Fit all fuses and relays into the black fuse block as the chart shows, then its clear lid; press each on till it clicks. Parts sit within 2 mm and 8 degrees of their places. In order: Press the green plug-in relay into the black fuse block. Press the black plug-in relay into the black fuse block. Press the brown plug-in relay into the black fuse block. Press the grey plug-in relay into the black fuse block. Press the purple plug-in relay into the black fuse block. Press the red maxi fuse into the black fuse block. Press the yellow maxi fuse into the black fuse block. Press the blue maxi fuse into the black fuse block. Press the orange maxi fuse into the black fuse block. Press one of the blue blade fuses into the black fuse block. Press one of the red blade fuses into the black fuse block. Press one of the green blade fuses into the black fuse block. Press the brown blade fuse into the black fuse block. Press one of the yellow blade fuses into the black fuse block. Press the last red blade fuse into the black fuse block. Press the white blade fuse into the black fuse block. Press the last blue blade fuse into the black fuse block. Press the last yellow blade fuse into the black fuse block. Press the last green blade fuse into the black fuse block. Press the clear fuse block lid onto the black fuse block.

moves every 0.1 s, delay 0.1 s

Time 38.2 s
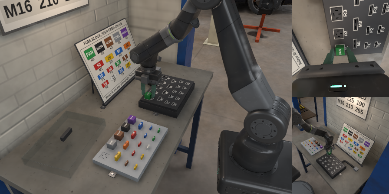C535 R501652472500600500590500456040e545529421

R481498460
R479499456
R480500455
R480500455
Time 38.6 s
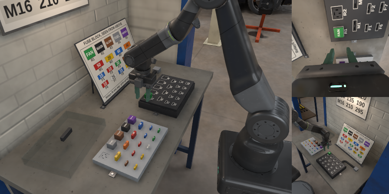C535 R492651452500600501590500456040e543527411

R479500456
R479500456
R480503457
R482507460
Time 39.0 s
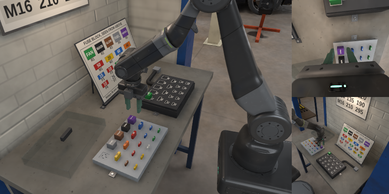C535 R483652435500600501590500456040e539527402

R486512470
R493518483
R498520493
R500517499
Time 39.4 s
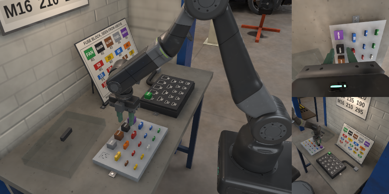C535 R478660424500600501590500456040e533531398

R501510500
hold
R501500500
hold
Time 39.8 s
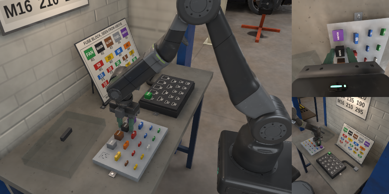C535 R478662424500600501590500456040e531532399

hold
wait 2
R501499501
hold
hold
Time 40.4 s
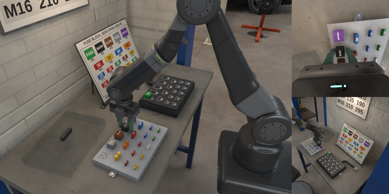C535 R478662425500600500590500456040e531532399

hold
R501500500500500500460
hold
hold
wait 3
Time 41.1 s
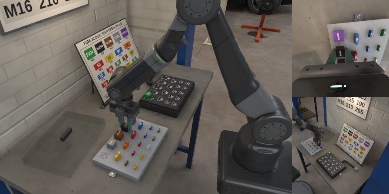C535 R478663425500600500590500456027e531532399

R501493500
R501483500
R502474501
R503469503
R507468511
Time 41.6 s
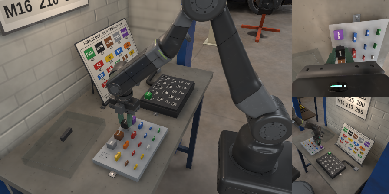C535 R478654425500600500590500456027e538528398

R512469524
R517476534
R521487541
R523495543
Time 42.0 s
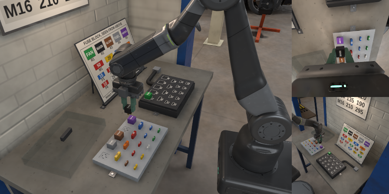C535 R484643437500600500590500456027e546524403

R523498544
R523499544
R523500544
R523500544
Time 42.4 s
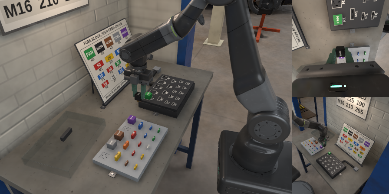C535 R495642459500600500590500456027e549524412

R523499544
R522501542
R520506539
R517512531
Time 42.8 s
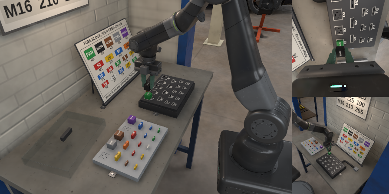C535 R503643475500600500590500456027e550527422

R512516522
R507517512
R503515504
R502510500
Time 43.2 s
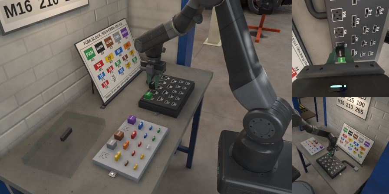C535 R507650484500600500590500456027e547531428

hold
hold
hold
hold
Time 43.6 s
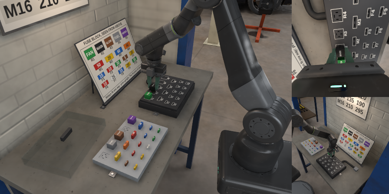C535 R507652484500600500590500456027e547531429

R500499498
hold
R500499498
hold
hold
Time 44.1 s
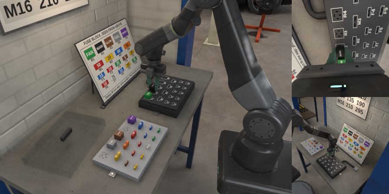C535 R507652484500600500590500456027e547531429

hold
R501501499
R502505499
R502509499
R501511499
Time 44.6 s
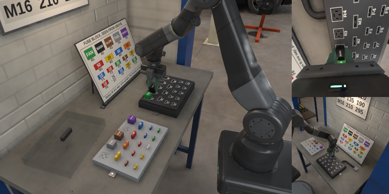C535 R507655484500600501590500456027e546532429

R501514498
R501517498
R501516498
hold
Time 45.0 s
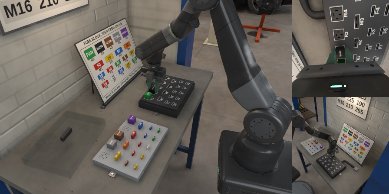C535 R507657484500600501590501456027e545533430

R501505498
R501499498
R501498498
R501497498
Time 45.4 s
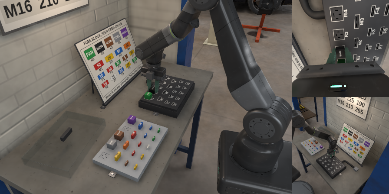C535 R507657484500600501590500456027e545533430

hold
hold
R501497498499500500513
hold
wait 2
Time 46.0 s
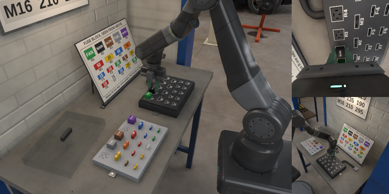C535 R507656484500600500590500456040e545532430

hold
hold
R500494499
R500483498
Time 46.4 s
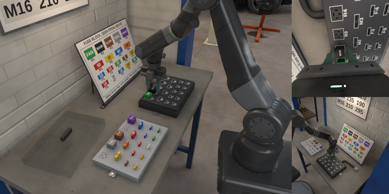C535 R507655484500600500590500456040e546532430

R495479488
R487484471
R480490458
R478495453
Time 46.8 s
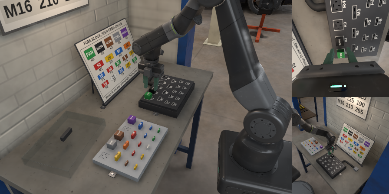C535 R502648474500600500590500456040e547528422

R478498452
R478500452
R477499452
R477499452
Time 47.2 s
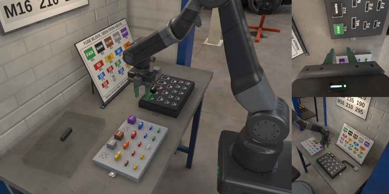C535 R491648453500600500590500456040e544526411

R478499452
R478500452
R477500452
R477501452
